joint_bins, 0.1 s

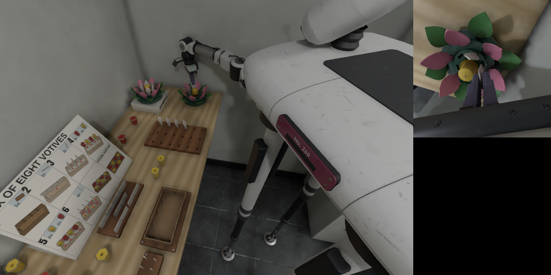R joints 3 95 -95 37 97 -98 -58, 895 172 102, -10 -8 -99, 99 4 -11, 6. Torso joints 657. Base. Camera -153 407 768, 65 -20 -74, -30 -95 0

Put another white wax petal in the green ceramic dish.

127 128 128 127 128 128 127 0 128 128 128 128
